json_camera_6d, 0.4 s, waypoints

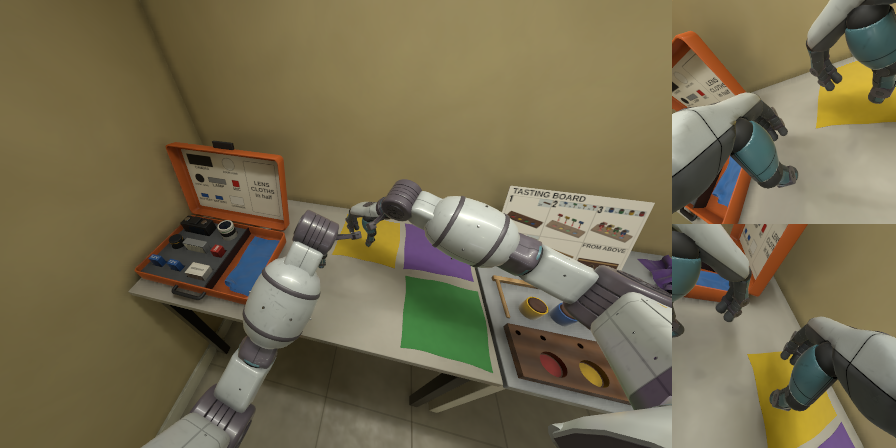R 88 38 793, 1 71 71, -57 -58 58, 62, tips 21 17 154, 30 99 155, 6 99 155. L -57 96 736, -1 72 70, 27 67 -69, 61, tips 21 -17 153, 30 -99 155, 6 -99 154. Base. Head -5 45. Camera 1524, 0 -71 -71
{"right": {"position": [0.088, 0.038, 0.793], "rotation": [-0.822, 0.407, -0.399, -0.570, -0.579, 0.583], "gripper": 0.062, "thumb": [0.021, 0.017, 0.154], "index": [0.030, 0.099, 0.155], "middle": [0.006, 0.099, 0.155]}, "left": {"position": [-0.057, 0.096, 0.736], "rotation": [0.963, -0.182, 0.201, 0.271, 0.673, -0.688], "gripper": 0.061, "thumb": [0.021, -0.017, 0.153], "index": [0.030, -0.099, 0.155], "middle": [0.006, -0.099, 0.154]}, "base": [0.000, 0.000, 0.000], "head": [-0.089, 0.786]}

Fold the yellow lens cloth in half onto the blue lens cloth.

{"right": {"position": [0.183, 0.027, 0.843], "rotation": [-0.988, 0.109, -0.105, -0.151, -0.700, 0.698], "gripper": 0.062, "thumb": [0.021, 0.017, 0.154], "index": [0.030, 0.099, 0.155], "middle": [0.006, 0.100, 0.155]}, "left": {"position": [0.012, 0.026, 0.844], "rotation": [0.982, 0.135, -0.130, -0.187, 0.692, -0.697], "gripper": 0.062, "thumb": [0.021, -0.017, 0.153], "index": [0.030, -0.099, 0.155], "middle": [0.006, -0.099, 0.154]}, "base": [0.000, 0.000, 0.000], "head": [-0.089, 0.786]}
